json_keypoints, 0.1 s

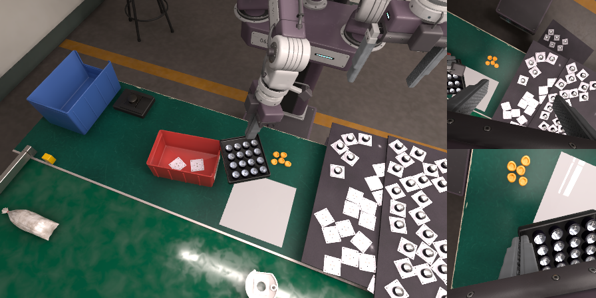R 537 -42 141, 13 -16 -98, 85 53 3, 2. L 456 191 362, 0 0 -100, -26 97 0, 110. Camera 951 31 766, -47 -17 -87, -36 93 1
{"right": {"points": [521.4, -23.2, 258.3, 528.2, -47.7, 140.5, 546.6, -36.1, 141.2]}, "left": {"points": [455.4, 191.7, 481.7, 438.9, 254.0, 361.4, 472.2, 128.3, 362.1]}}

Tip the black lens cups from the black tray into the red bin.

{"right": {"points": [520.0, -24.7, 264.1, 522.0, -47.4, 145.8, 540.4, -39.6, 146.4]}, "left": {"points": [455.6, 191.7, 481.7, 439.2, 254.0, 361.4, 472.4, 128.3, 362.1]}}
